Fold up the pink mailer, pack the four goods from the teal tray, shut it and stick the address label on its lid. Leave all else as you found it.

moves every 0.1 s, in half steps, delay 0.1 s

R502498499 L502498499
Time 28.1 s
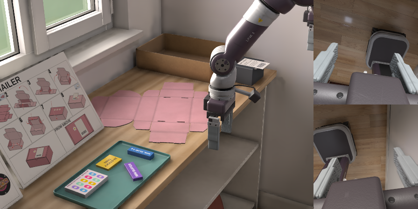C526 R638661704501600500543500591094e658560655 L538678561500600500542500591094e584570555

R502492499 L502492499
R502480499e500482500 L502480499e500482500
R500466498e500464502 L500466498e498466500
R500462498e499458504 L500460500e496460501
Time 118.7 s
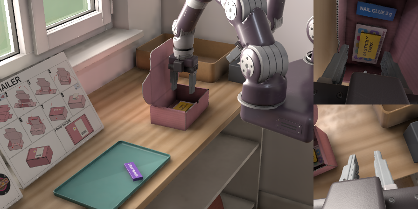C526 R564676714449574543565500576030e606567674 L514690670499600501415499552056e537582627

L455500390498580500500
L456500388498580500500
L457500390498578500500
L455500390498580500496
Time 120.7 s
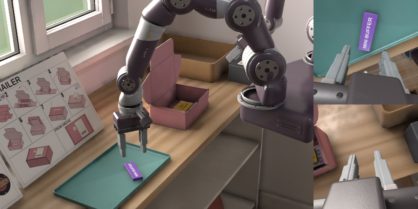C526 R564676714449574544565500576030e605567674 L476697576500600500593500536052e511580576

L500532508
L498562518
L498570518
L498558510
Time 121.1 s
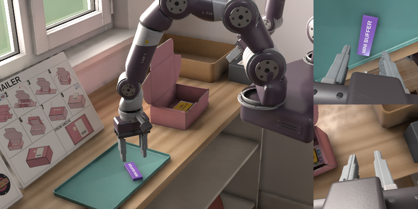C526 R564676714449574544565500576030e605567674 L475705578501600500593499536052e506587577

L501548504500498502500
L502538500
L502522500
hold
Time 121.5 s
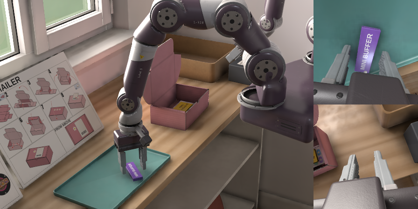C526 R564676714449574544565499576030e606567674 L475715579501600500593500537052e503594578

L502500500
L502498499500500500473
L502498499
hold
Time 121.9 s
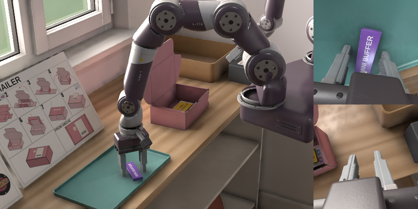C526 R564676714449574544565499576030e606567674 L475715579500600500593500537029e503594578

hold
L502492500
L502456500
L502422500
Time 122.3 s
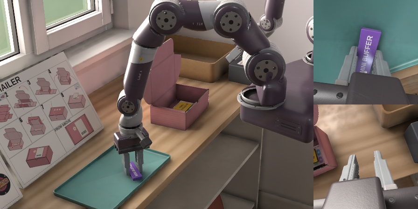C526 R563676714449574544565499576030e605567674 L475712579500600500593500537029e504591578

L502436500
hold
hold
hold
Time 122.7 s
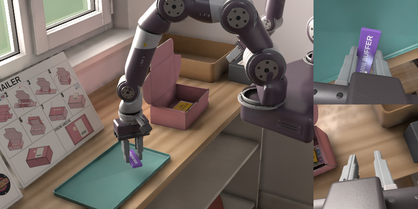C526 R564676714449574544565500576030e605567674 L475704579500600500593500537029e507586578

hold
hold
L504496499
L504496501
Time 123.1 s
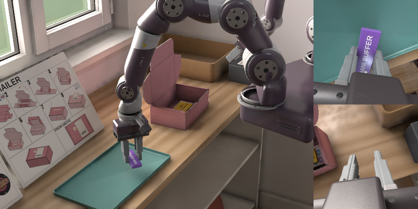C526 R564676714449574544565499576030e605567674 L475704579500600500593500537029e507585578

hold
hold
hold
L525484549500488502500
L547470600500476502500
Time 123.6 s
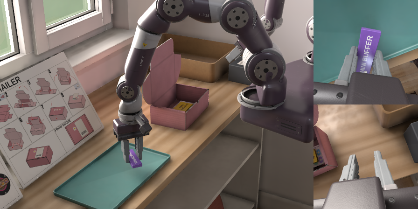C526 R564676714449574544565499576030e606567674 L475704580500600500593500538029e509584580

L559462626500470500500
L561462626502468499500
L560464624502468499500
L558466622502468499500
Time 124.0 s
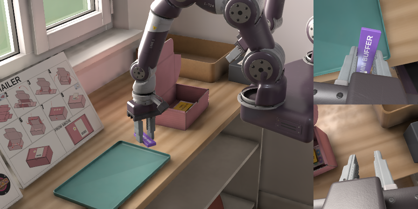C526 R564676714449574544565499576030e605567674 L487697605499600499582502557029e519577596

L558468624502468499500
L557470627502470499500
L554482631502472499500
L552494630502474499500
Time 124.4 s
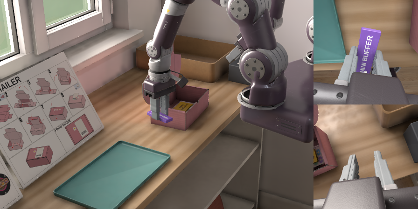C526 R564676714449574544565499576030e605567674 L498691631499600499568502574029e529575610

L550500630502476499500
L550500630504476499500
L552502632504476499500
L551504628502478499500
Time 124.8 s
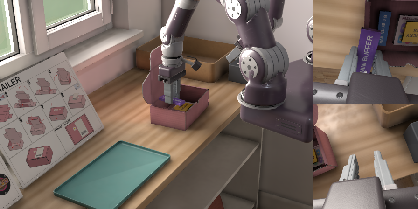C526 R564676714449574544565499576030e605567674 L508691659499600499553502585029e535581625

L541518615502484499500
L530538594
L515564555502496499500
L503578519
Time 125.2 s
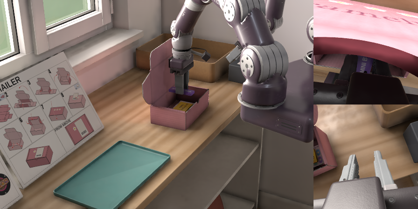C526 R564676714449574544565500576030e606567674 L515696681500600499545501589029e538594637

L498568501504500501500
L499548498
L500524498
L500508498
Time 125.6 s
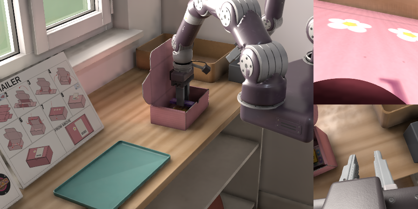C526 R564676714449574544565500576030e606567674 L515709682500600500545500589029e537602639

hold
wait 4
L499498498
hold
hold
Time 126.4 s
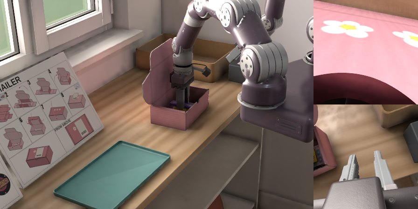C526 R564676714449574544565500576030e606567674 L515710682500600500545500589029e536602639

hold
L501498496500500500510
hold
hold
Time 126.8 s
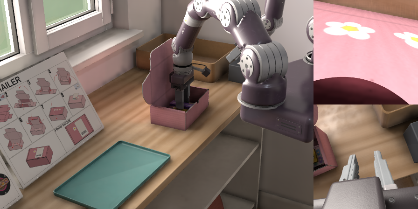C526 R564676714449574544565500576030e606567674 L515710682500600500545500589039e536602639

hold
L500472498
L502422499
L501394478500502500500
L497404437500504500500
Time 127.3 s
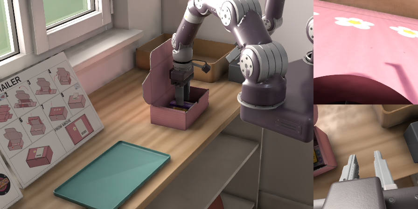C526 R564676714449574543565500576030e606567674 L515700682499600500545500589039e538592635

L486436400498516500495
L468464379498534500500
L458480372498546500492
L454486369498548500500
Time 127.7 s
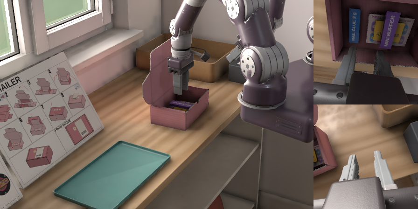C526 R564676714449574543565500576030e606567674 L511688661499600501559500581029e536578621

L452482379509532513490
L446478402527504531500e503452414
L448478427537484540490e512462425
L454480443536478540500e512474443
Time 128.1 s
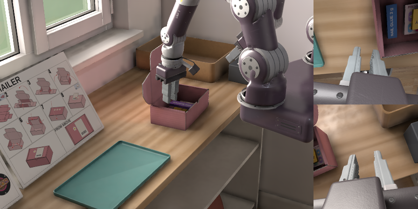C526 R564676714449574543565500576030e605567674 L500685639486598514570500571009e535569604

L459482451530480538500e511488457
L453480447531480541491e501500461
L446480437535476550500
L451478440533478549500
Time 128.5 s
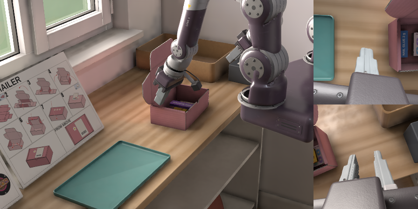C526 R564676714449574543565500576030e606567674 L491681629457584532559500581000e536569596

L472484462519486531500
hold
hold
L500500498
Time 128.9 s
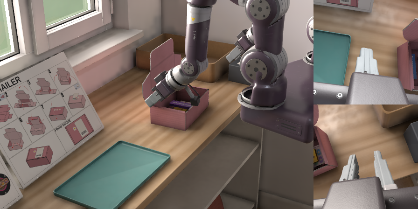C526 R564676714449574544565500576030e606567674 L486679623440571537552500585000e534571594

R502496499 L500496498
R500484498e500486500 L500484498e502486500
R500466498e500468500 L502468499e502468500
R502452499e502456499 L502454499e502456499
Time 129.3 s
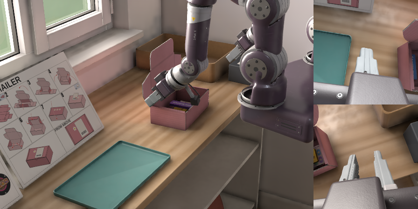C526 R564674714449574544565500576030e606564674 L486677623439570537552500585000e535568594

R502448500e505452495 L500448498e507450498
R502450500e503454497 L500448498e505450497
R500456498e498458501 L502456499e500456502
R500470498e492468508 L502470499e490468506
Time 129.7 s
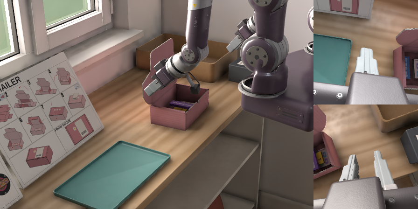C526 R564664714449574544565500576030e606554673 L486667623439570537552500585000e536558594

hold
hold
R502498499
hold
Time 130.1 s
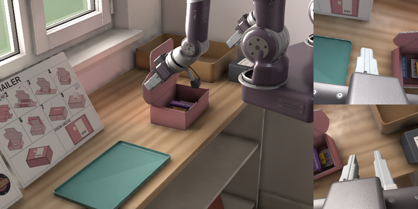C526 R564662714449575543565500576030e605553674 L486665623439571537552500585000e534556594

hold
B499499501
B493492509
B484480523
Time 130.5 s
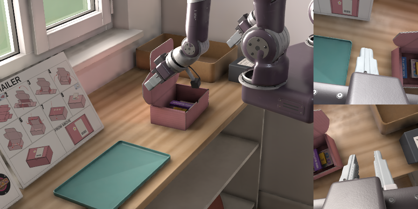C526 R564662714449574543565499576030e606553674 L486665622439571537552500586000e536556594

B476467537
B469458546
B465453552
B465453553
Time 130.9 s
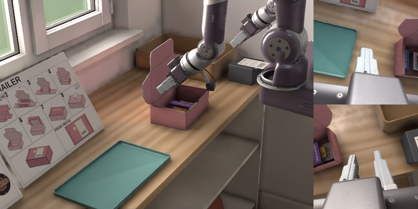C526 R569661712445574538556500583030e617553678 L502664613436570530542500591000e557556589

B468457549
B474466539
B482476528
B491488513
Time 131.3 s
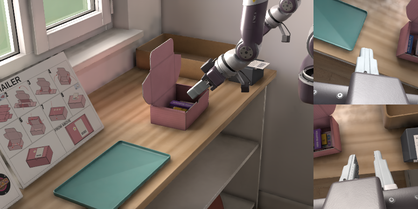C526 R576661711440574530545500590030e625553682 L522664604432570521530500595000e576556587

hold
hold
hold
hold
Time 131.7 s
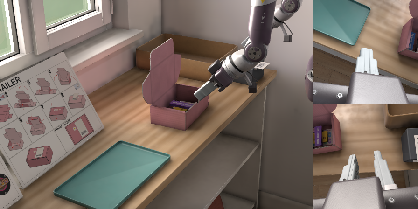C526 R575662710440574529543499590030e626553682 L523665602432571520529500596000e577556587

hold
hold
hold
hold
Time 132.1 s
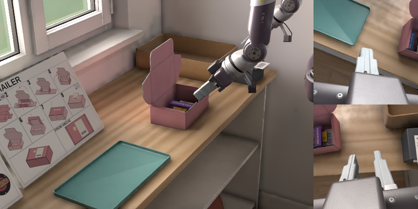C526 R576661710440574529543500590030e626553682 L524664603432570520529500596000e578556587

R461524492 L463512532503518503500
R423552487500500500503 L426526566505534505500
R400566481 L405536584506542508500
R399564483 L407536584506544508500
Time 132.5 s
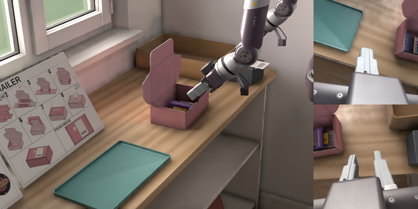C526 R565668709440575529544500590033e614561683 L514668611434568532543499590000e568564589

R403562482 L412532581508544508500
R406562481 L414530580508544508500
R406560479500500502500 L417528578508544508500
R404560480500502502503 L416530580508544508500
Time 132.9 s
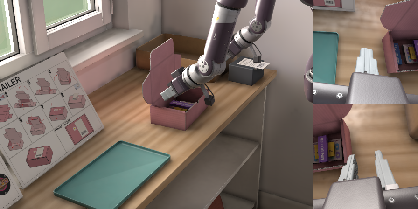C526 R544682706440575529544500590033e599576680 L494676629444563554569499573000e553578591

R403562482 L414530580508544508500
R410558482 L420530573506542508500
R446536487 L452518546503526505500
R481510493 L485504517501510502500
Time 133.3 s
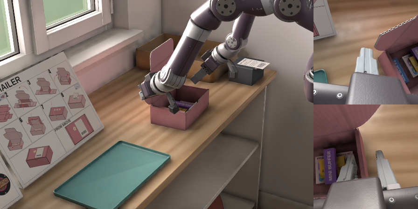C526 R524695702441575530545500589036e589590677 L477683644460558571587500549000e542595594

hold
hold
hold
hold
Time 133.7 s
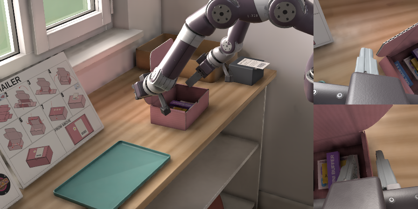C526 R524695702440574530544500590036e589591677 L477682645461558572588500548000e541595594

hold
hold
hold
hold
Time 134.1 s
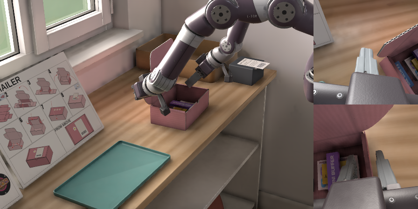C526 R524695702440574530544500590036e589591677 L476682645461558572588500548000e541595594

hold
R503498503
L504498501
hold
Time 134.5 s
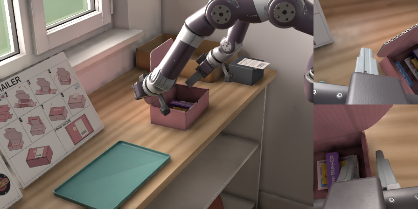C526 R524695702440574530544500590036e589591677 L476682645461558572588500548000e541595594

R504498501
hold
L502498500
R496508501 L500498506
R486524505 L499498514
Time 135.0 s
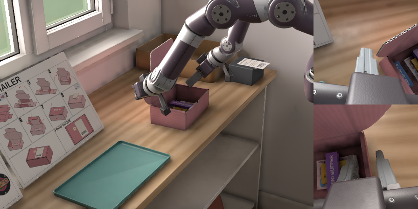C526 R524696702440574530544500590036e589591678 L476682645461558572588500548000e541595594

R479536509500498500500 L497498520500498500500
R478540513 L497498522
R483530510500498500497 L500496518
R493514502 L503496511
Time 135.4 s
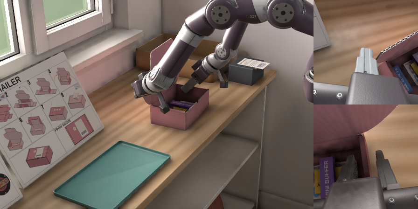C526 R519703705440575529544500590033e586600679 L475683649460558571587500549000e542596596

R500500498500500502484 L507496506
R502496499 L507496504
R502498500500500500483 L516496504
L530498503
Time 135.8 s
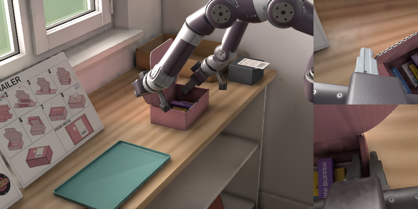C526 R519704704440574529544500590013e586600679 L477682650460558572587500549000e542596597

L541498502
L547500503500498500500
L548500508500496500500
L548500514500494500500
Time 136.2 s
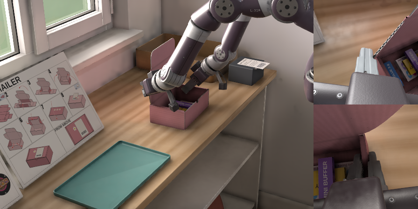C526 R519704705440574530544500590013e586600679 L485682650458558570586500551000e546591598

L543500519502490500500
L537500524502482500500
L531500526500474500500
L527498531500470500500
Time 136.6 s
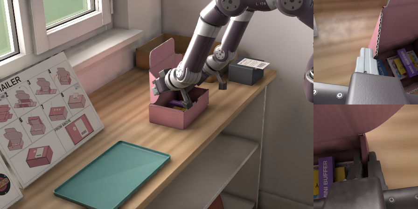C526 R519704705440575530544500590013e586600679 L492682654450557565579500561000e552589604

L522500534500466500500
L516500535498466500500
L510500535498466500500
L501498537500464500500
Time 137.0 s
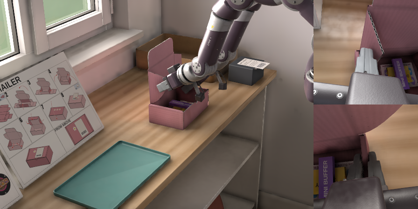C526 R519704705440575529544500590013e586600679 L495682662436557551562500578000e559588614

L495498536500466500500
L485498535500472500500
L480500532500482500500
L475498525500490500500
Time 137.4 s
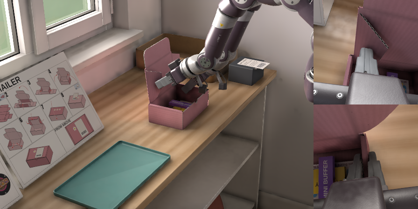C526 R519704705440575529544500590013e586600679 L492682669427557537546500589000e563591623

L472498520
L470496519500498500500
L476496513
L488496505
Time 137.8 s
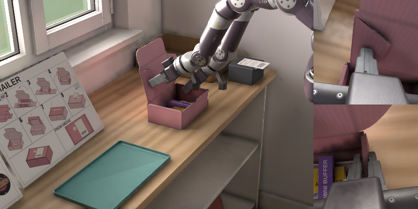C526 R519704705440575530545500590013e586600679 L486682673427558536544500590000e561594624

L511496488500504502500
L537496466500510502500
L550498447502514500500
L548500438502518499500
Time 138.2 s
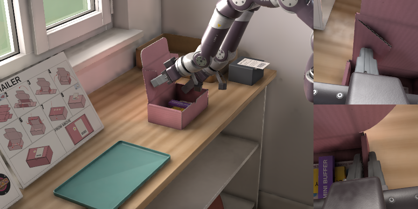C526 R519704705440575529544500590013e586600679 L492682667428557540549500587000e562590621

L543502436499516498500
L540504440497506495500
L540504448496492491500
L543504453493478488500
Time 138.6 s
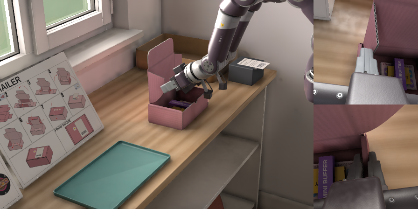C526 R519704704440574529544500590013e586600679 L500683655432560542553499585000e563585614

L535502465492478490500
L521502482
L508502494499496498500
hold
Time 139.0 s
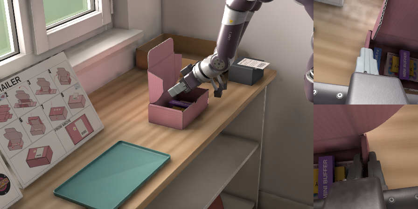C526 R519704704440575529544500590013e586600679 L504683650431564534544500590000e566582615

hold
R500498498500500500522
hold
hold
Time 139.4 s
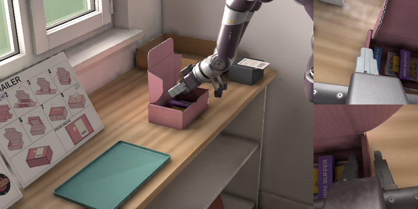C526 R519704704440575529544500590035e586600679 L505683650431564533544500590000e566582615

hold
R513478497500502502500
R533442492500506502500
R543422502501498504491 L504500501500500498510
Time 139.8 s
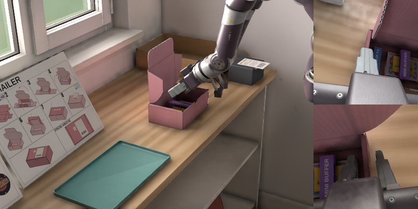C526 R522699704440574530545500589035e587595678 L504683650431565533544500590000e566582615

R541428527503480511500 L506506501497502495500
R532444555504460516486 L505512503496504493522
R526456570503448519500 L505518505494504490500
R521464575501442521488 L504520507493504488511
